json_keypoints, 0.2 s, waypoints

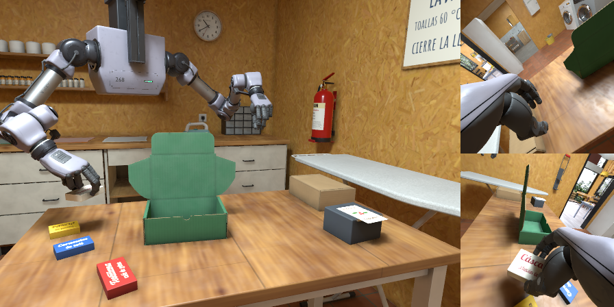R 409 -294 129, -16 30 -94, 81 58 5, 50, tips 14 12 124, 23 77 125, 5 76 125, -12 43 56, -28 40 51. L 468 350 292, 5 -2 -100, -91 42 -5, 35, tips 15 -22 124, 23 -72 125, 5 -72 125, -11 -40 66, -27 -38 59. Base. Camera 1282 -478 380, -75 63 -17, 64 77 2
{"right": {"points": [428.3, -330.4, 241.5, 380.7, -314.3, 127.0, 437.4, -273.5, 130.6], "thumb": [14.3, 11.7, 124.4], "index": [23.2, 76.9, 125.1], "middle": [5.0, 76.4, 125.1], "ring": [-11.8, 42.8, 56.1], "little": [-27.7, 40.1, 50.7]}, "left": {"points": [462.4, 353.2, 412.2, 443.1, 361.8, 290.9, 493.2, 338.6, 293.9], "thumb": [14.6, -21.6, 124.3], "index": [22.7, -72.0, 125.2], "middle": [5.0, -71.8, 125.2], "ring": [-11.3, -40.0, 66.0], "little": [-27.1, -37.9, 59.2]}, "base": [0.0, 0.0, 0.000]}

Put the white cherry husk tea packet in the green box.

{"right": {"points": [429.5, -329.8, 242.3, 388.3, -309.2, 128.1, 433.1, -277.1, 131.1], "thumb": [15.7, 23.3, 123.5], "index": [22.8, 71.2, 124.3], "middle": [5.0, 70.0, 123.8], "ring": [-11.7, 42.9, 56.1], "little": [-27.5, 40.2, 50.6]}, "left": {"points": [463.7, 353.5, 413.0, 444.6, 362.4, 291.7, 494.3, 339.4, 294.6], "thumb": [14.7, -21.4, 124.0], "index": [22.8, -71.9, 124.9], "middle": [5.0, -71.3, 125.3], "ring": [-11.5, -39.7, 65.8], "little": [-27.4, -37.8, 59.3]}, "base": [-8.5, -45.7, 0.122]}
